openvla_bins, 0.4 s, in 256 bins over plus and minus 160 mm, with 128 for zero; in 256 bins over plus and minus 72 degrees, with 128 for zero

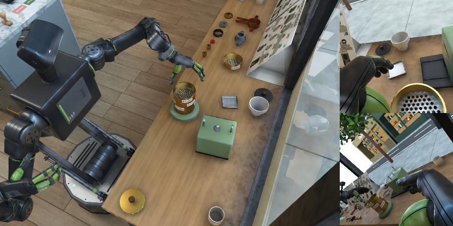R -412 158 883, 41 -68 61, 91 26 -32, 96, tips 15 -12 123, 21 106 124, 4 106 125, -13 107 122, -28 104 102. L 75 -139 1189, 13 79 60, -99 12 5, 96, tips 16 21 118, 21 -114 119, 3 -115 120, -13 -114 117, -28 -112 97. Base. Camera 1085, -5 -57 -82

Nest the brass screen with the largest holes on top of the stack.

128 127 128 128 128 128 255 128 128 128 128 128 128 128 128 128 128 128 128 128 128 128 178 87 163 125 118 114 255 128 128 128 128 128 128 128 128 128 128 128 128 128 128 128 128 128 128
